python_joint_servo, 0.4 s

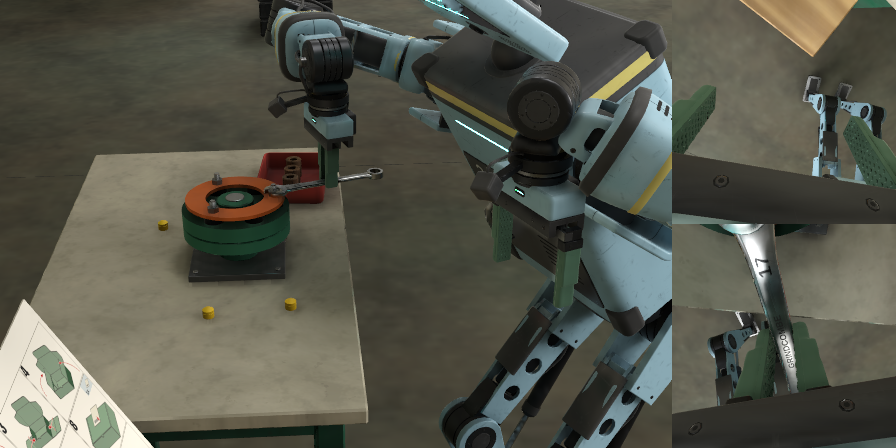R joints 136 56 -90 139 106 -93 86, 339 -218 130, 1 -2 -100, -7 -100 2, 17. L joints 154 78 -90 118 -66 115 -134, 362 392 250, 0 0 -100, 0 -100 0, 110. Torso joints 376. Base. Camera 992 1224 817, -38 -82 -44, -90 43 -2
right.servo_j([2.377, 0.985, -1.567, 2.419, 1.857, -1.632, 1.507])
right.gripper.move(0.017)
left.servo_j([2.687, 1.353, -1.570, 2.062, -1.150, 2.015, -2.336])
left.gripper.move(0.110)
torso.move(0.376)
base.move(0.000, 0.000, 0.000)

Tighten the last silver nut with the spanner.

right.servo_j([2.396, 0.856, -1.602, 2.364, 1.863, -1.572, 1.886])
right.gripper.move(0.000)
left.servo_j([2.682, 1.358, -1.573, 2.060, -1.156, 2.012, -2.345])
torso.move(0.377)
base.move(0.000, 0.000, 0.001)
